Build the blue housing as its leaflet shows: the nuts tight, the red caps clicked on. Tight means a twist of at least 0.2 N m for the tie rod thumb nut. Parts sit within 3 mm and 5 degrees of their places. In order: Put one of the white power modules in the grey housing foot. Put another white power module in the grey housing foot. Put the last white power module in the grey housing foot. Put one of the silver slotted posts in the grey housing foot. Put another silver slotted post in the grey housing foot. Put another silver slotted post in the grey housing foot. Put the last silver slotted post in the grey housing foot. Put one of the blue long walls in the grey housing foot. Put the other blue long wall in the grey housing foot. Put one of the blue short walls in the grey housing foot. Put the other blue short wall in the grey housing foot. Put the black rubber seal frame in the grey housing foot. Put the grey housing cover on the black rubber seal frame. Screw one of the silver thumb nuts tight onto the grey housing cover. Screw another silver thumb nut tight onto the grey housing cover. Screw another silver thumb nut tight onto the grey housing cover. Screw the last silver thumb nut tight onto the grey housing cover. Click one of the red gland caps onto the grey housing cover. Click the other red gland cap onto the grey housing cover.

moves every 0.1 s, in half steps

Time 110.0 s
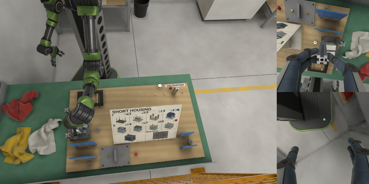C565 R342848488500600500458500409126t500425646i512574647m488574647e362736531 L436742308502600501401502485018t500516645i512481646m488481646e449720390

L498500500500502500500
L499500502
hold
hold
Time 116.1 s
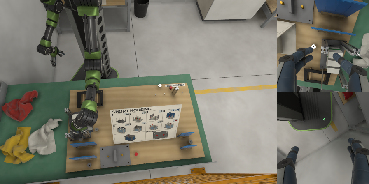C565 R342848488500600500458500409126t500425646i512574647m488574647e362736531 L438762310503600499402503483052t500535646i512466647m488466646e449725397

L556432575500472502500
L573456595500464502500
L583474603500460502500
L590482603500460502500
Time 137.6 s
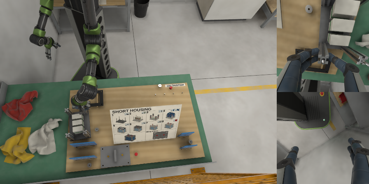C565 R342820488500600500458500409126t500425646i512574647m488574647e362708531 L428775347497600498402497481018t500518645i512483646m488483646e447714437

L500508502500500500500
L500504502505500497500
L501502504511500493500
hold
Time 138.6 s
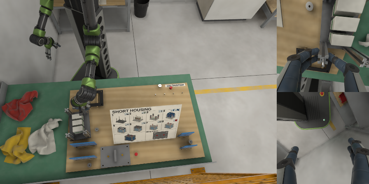C565 R341820488500600500458500409126t500425646i512574647m488574647e362708531 L428777347500600503402501481020t500519645i512482646m488482646e447714435

Lt500497499i500503499m500503499
Lt500501500i500499500m500499500
Lt500502500i500498500m500498500
Lt500503500i500497500m500497500
Lt500504500i500496500m500496500
Lt500508500i500494500m500493500
Li500494500
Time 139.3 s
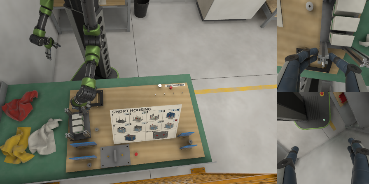C565 R342820488500600500458500409126t500425646i512574647m488574647e362708531 L428777347500600503402501481030t500524646i512477646m488477646e447714435

Lt500504500
hold
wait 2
L500494502
L500468502
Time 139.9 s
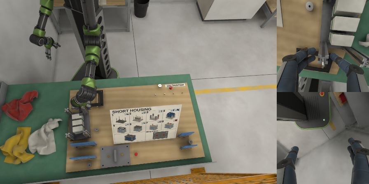C565 R342820488500600500458500409126t500425646i512574647m488574647e362708531 L428776347500600503402501481037t500528646i512473646m488473646e447714435

L500438502
L506410499500496500500
L515398494500490498500
L541410482500476498500
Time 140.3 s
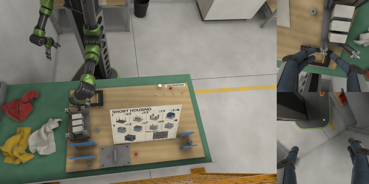C565 R341820488500600500458500409126t500425646i512574647m488574647e362708531 L429764347501600503402501479037t500528646i512473646m488473646e447714435

L565430469500462498500
L575452463500456500500
L575466463500456500500
L564476467500464500500
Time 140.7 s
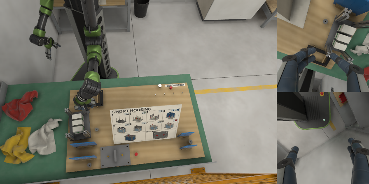C565 R342820488500600500458500409126t500425646i512574647m488574647e362708531 L441754341500600503410501457037t500528646i512473646m488473646e449713432

L551484475500470498500
L530490486500482498500
L515494494
hold
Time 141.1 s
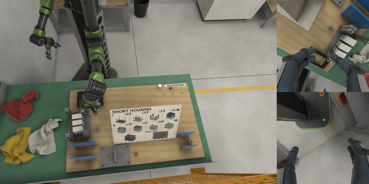C565 R342820488500600500458500409126t500425646i512574647m488574647e362708531 L447752337500600503416502445037t500528646i512473646m488473646e450712429

hold
hold
B502497499
B508489496
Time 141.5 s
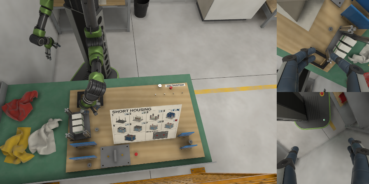C565 R341820488500600500458500409126t500425646i512574647m488574647e362708531 L447752337500600503416502445037t500528646i512473646m488473646e450712429

B516476492
B524465489
B530456486
B533451484
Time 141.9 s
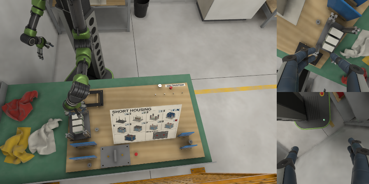C565 R322820488500600500455500411126t500425646i512574647m488574647e348708529 L423751333501600502414502448038t500528646i512473646m488473646e432712426

B534450483
B532453484
B528460487
B521469490
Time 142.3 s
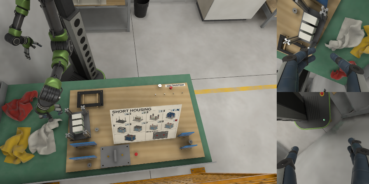C565 R300821487501600500451500413126t500425646i512574647m488574647e325708529 L394752329501600503412503452038t500528646i512473646m488473646e405712421

B513481494
hold
hold
hold
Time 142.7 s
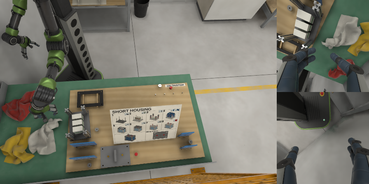C565 R296820488500600500450500413126t500425646i512574647m488574647e320708529 L388751328501600502412502453038t500528646i512473646m488473646e399712420

hold
hold
hold
hold
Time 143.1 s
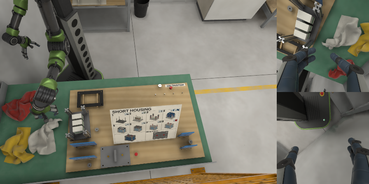C565 R296820487500600500450500413126t500425646i512574647m488574647e320708529 L388752328501600503412502453038t500528646i512473646m488473646e399712419

hold
hold
hold
L529502486498484501500t500495500i500504500m500504500
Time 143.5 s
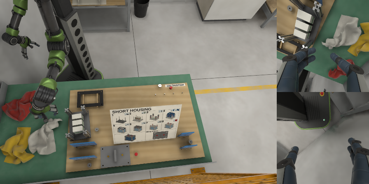C565 R296820488500600500450500413126t500425646i512574647m488574647e320708529 L388752328501600502412502453037t500528646i512473646m488474646e399712420

L556504466498466501500
L582506450497450499500t500495500i500504500m500504500
L597508443497442499500t500496500i500504500m500504500
L604508439497438499500t500498499i500501500m500501500
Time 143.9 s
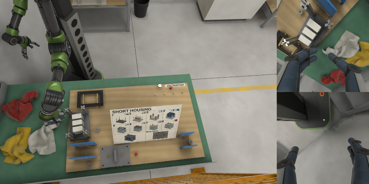C565 R296820488500600500450500413126t500425646i512574647m488574647e320708529 L400753321500600502426502433027t500522646i512478646m488478646e401711416

L606508438497436499500t500493498i500505499m500505499
L605508436497436499500t500498500i500501500m500501500
L606508438497436499500t500494498i500505499m500505499
L606510438497438499500t500503501i500500501m500500501
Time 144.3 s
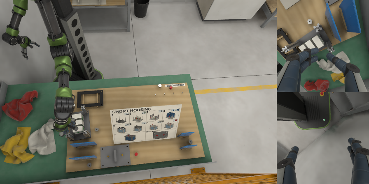C565 R296820487500600500450500413126t500425646i512574647m488574647e320708529 L420755308500600501461501408018t500517644i512481646m488482646e406708408

L604510439497438499500t500503501
L602514439497438499500
L596518441497440499500
L584528450497448497500
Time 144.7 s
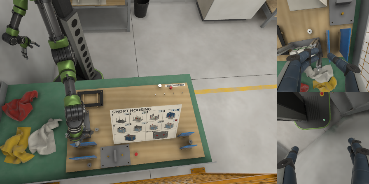C565 R296820487500600500450500413126t500425646i512574647m488574647e320708529 L436758298499600501492501400023t500520645i512480647m488481647e412703398

L565540463497460497500
L540548480497476499500
L518548492499488498500
L504536499
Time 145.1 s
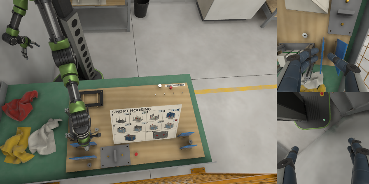C565 R296820487500600500450500413126t500425646i512574647m488574647e320708529 L445766293499600501511501401023t500521645i512480647m488481647e415698392

L499524503
L497510503
hold
hold
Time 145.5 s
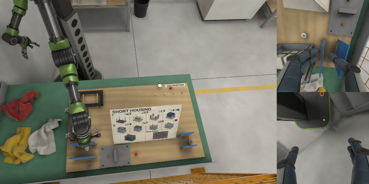C565 R296820487500600500450500413126t500425646i512574647m488574647e320708529 L445769293500600500511500401023t500521645i512480647m488481647e415698391

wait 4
L499496504
hold
hold
hold
L499512503498500501500t500495500i500505500m500506500
L498526505
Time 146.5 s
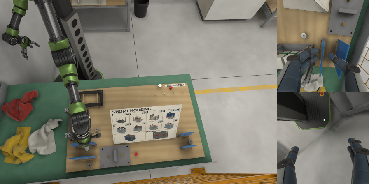C565 R296820487500600500450500413126t500425646i512574647m488574647e320708529 L445769293500600500511500401021t500520645i512481647m488481647e415698391

L498540505t500495500i500506500m500506500
L499544504t500495500i500506500m500506500
L499538503t500495500i500506500m500506500
L499530503t500495500i500506500m500506500
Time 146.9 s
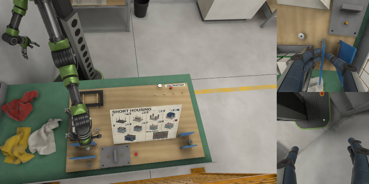C565 R296820487500600500450500413126t500425646i512574647m488574647e320708529 L445777293500600500511500401007t500513645i512488647m488489647e416697390

L499520503t500495500i500506500m500506500
L499512503t500499500i500506500m500501500
Lt500489495i500508496m500509496
Lt500478488i500516491m500518491
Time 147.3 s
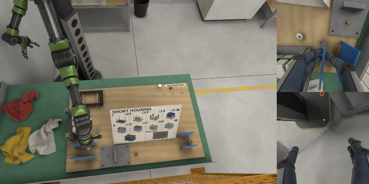C565 R296820487500600500450500413126t500425646i512574647m488574647e320708529 L444779293500600500511500401003t500512646i512492648m488491648e416696388

L499502504t500470480i500523486m500524486
Lt500472482
Lm500524487
hold
hold
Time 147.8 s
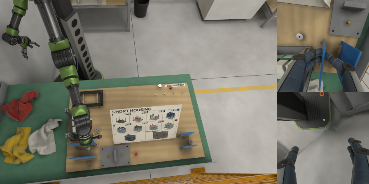C565 R296820487500600500450500413126t500425646i512574647m488574647e320708529 L444780293500600500511500401000t500509644i512493646m488493646e416696388

L499466503
L500432500500502500500
L500396494498510501500
L499380490498518501500
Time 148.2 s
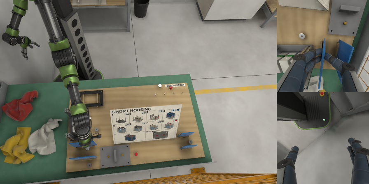C565 R296820487500600500450500413126t500425646i512574647m488574647e320708529 L444774293500600500510500401000t500509644i512493646m488492647e415698391

L497372486499528503500
L495372485499538503500
L493376492499548503500
L491382503499558503500
